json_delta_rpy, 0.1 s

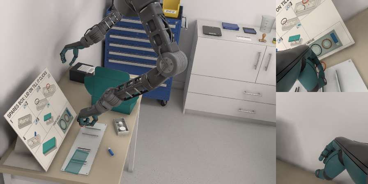R 316 -143 189, 30 23 -93, 91 -37 21, 26, tips 15 27 125, 21 67 125, 4 67 125, -13 68 121. L 242 256 36, 11 0 -99, -99 13 -11, 0, tips 17 -38 105, 19 -52 107, 7 -44 67, -10 -41 59. Base. Camera 333 1516 1017, -22 -83 -52, -97 21 9

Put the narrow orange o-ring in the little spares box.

{"left": {"position": {"x": -21.9, "y": -2.9, "z": 0.4}, "rotation": {"roll": 0.1, "pitch": 0.1, "yaw": -2.6}}}
